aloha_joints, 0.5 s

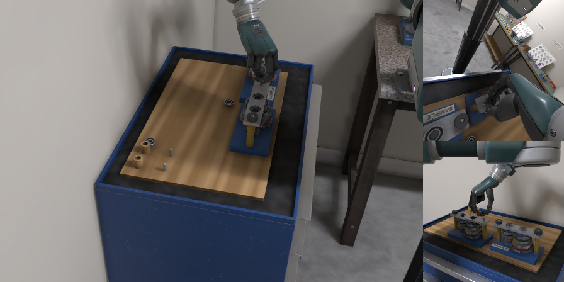R joints 92 59 -103 100 126 -82 -97, 424 -193 144, 0 -1 -100, -66 75 0, 19, tips 15 31 124, 24 64 125, 6 65 125, -10 43 56, -22 41 51. Torso joints 862. Base. Camera 334 950 831, 14 -77 -62, -98 -21 3
[1.599, 1.032, -1.792, 1.744, 2.199, -1.427, -1.697, 0.20, 0.015, 0.031, 0.124, 0.024, 0.064, 0.125, 0.006, 0.065, 0.125, -0.010, 0.043, 0.056, -0.022, 0.041, 0.051, 0.862, 0.000, 0.000, 0.000]

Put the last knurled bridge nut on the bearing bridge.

[1.589, 1.044, -1.826, 1.732, 2.191, -1.407, -1.739, 0.04, 0.016, 0.042, 0.121, 0.023, 0.058, 0.123, 0.006, 0.060, 0.123, -0.010, 0.043, 0.056, -0.022, 0.041, 0.051, 0.862, 0.000, 0.000, 0.000]
